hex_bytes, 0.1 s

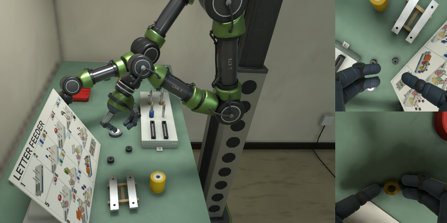R -375 773 902, 0 100 0, 57 1 82, 33, tips 0 -25 129, 12 25 131, -12 25 131. L -109 596 761, 0 100 0, -78 0 -62, 32, tips 0 25 130, 12 -24 131, -12 -24 131. Base. Camera 773, 5 55 83, 100 -9 0

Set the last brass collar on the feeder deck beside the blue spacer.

800800800800800800CDB8008268008007DE7FF8007D9806800800800800800800BEF800800800800800800800800800800800800
